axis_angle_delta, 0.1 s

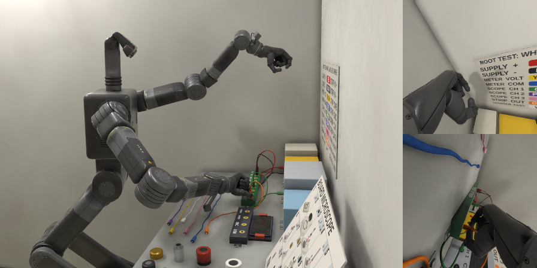R 543 -129 793, 91 -3 -41, 5 100 4, 0, tips 17 36 106, 19 57 107, 7 45 63, -10 43 56, -22 42 51. L 724 53 1258, 38 -20 -90, -91 -25 -33, 8, tips 18 -30 106, 18 -64 108, 6 -43 74, -10 -40 66, -22 -39 59. Base. Camera 268 -1493 1339, 6 98 -21, 100 -7 -5

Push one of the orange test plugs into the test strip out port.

right position: 0.0 0.0 -0.1; rotation: -0.82 0.03 -0.58 0.1; gripper: 0.3; thumb: 0.0 -0.2 -0.1; index: 0.0 0.2 0.0; middle: 0.0 0.0 0.0; ring: 0.0 0.0 0.0; little: 0.1 -0.1 0.1
left position: 0.0 0.0 0.0; rotation: -0.77 -0.53 0.36 0.1; gripper: 0.9; thumb: 0.0 0.0 0.0; index: 0.0 0.0 -0.1; middle: 0.0 0.0 0.0; ring: 0.0 0.0 -0.1; little: 0.0 0.0 0.0
base: 0.0 0.0 0.0
